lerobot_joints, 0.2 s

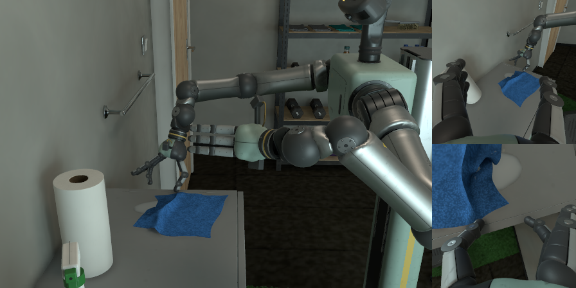R joints 78 13 -74 68 -67 -10 146, 674 62 890, 25 44 -86, 96 -19 19, 72, tips 0 -45 145, 23 99 132, 0 44 147, -23 103 129. L joints -18 64 60 115 -66 32 146, 480 399 1173, 67 -71 -22, -74 -62 -27, 126, tips 0 76 145, 23 -74 147, 0 -74 147, -23 -74 147. Torso joints 670. Camera 451 1320 1527, 4 -93 -37, -100 -4 0
{"right_j1.pos": 78.4, "right_j2.pos": 13.5, "right_j3.pos": -74.1, "right_j4.pos": 68.2, "right_j5.pos": -67.2, "right_j6.pos": -10.4, "right_j7.pos": 145.6, "right_grip.pos": 57, "right_thumb_x.pos": 0.0, "right_thumb_y.pos": -45.1, "right_thumb_z.pos": 145.1, "right_index_x.pos": 23.0, "right_index_y.pos": 99.2, "right_index_z.pos": 132.2, "right_middle_x.pos": 0.0, "right_middle_y.pos": 44.3, "right_middle_z.pos": 146.6, "right_ring_x.pos": -23.0, "right_ring_y.pos": 102.9, "right_ring_z.pos": 129.0, "left_j1.pos": -18.3, "left_j2.pos": 63.8, "left_j3.pos": 59.8, "left_j4.pos": 115.5, "left_j5.pos": -65.7, "left_j6.pos": 32.2, "left_j7.pos": 146.3, "left_grip.pos": 100, "left_thumb_x.pos": 0.0, "left_thumb_y.pos": 75.8, "left_thumb_z.pos": 144.9, "left_index_x.pos": 23.0, "left_index_y.pos": -74.1, "left_index_z.pos": 146.5, "left_middle_x.pos": 0.0, "left_middle_y.pos": -74.1, "left_middle_z.pos": 146.5, "left_ring_x.pos": -23.0, "left_ring_y.pos": -74.1, "left_ring_z.pos": 146.5, "t1.pos": 669.8}

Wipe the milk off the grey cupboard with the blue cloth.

{"right_j1.pos": 80.1, "right_j2.pos": 14.0, "right_j3.pos": -74.5, "right_j4.pos": 69.7, "right_j5.pos": -68.6, "right_j6.pos": -9.3, "right_j7.pos": 146.6, "right_grip.pos": 57, "right_thumb_x.pos": 0.0, "right_thumb_y.pos": -45.9, "right_thumb_z.pos": 145.1, "right_index_x.pos": 23.0, "right_index_y.pos": 103.6, "right_index_z.pos": 127.8, "right_middle_x.pos": 0.0, "right_middle_y.pos": 44.8, "right_middle_z.pos": 146.8, "right_ring_x.pos": -23.0, "right_ring_y.pos": 102.9, "right_ring_z.pos": 129.2, "left_j1.pos": -18.2, "left_j2.pos": 63.9, "left_j3.pos": 60.1, "left_j4.pos": 115.5, "left_j5.pos": -65.8, "left_j6.pos": 32.3, "left_j7.pos": 146.5, "left_grip.pos": 100, "left_thumb_x.pos": 0.0, "left_thumb_y.pos": 75.8, "left_thumb_z.pos": 144.9, "left_index_x.pos": 23.0, "left_index_y.pos": -74.1, "left_index_z.pos": 146.5, "left_middle_x.pos": 0.0, "left_middle_y.pos": -74.1, "left_middle_z.pos": 146.5, "left_ring_x.pos": -23.0, "left_ring_y.pos": -74.1, "left_ring_z.pos": 146.5, "t1.pos": 668.5}
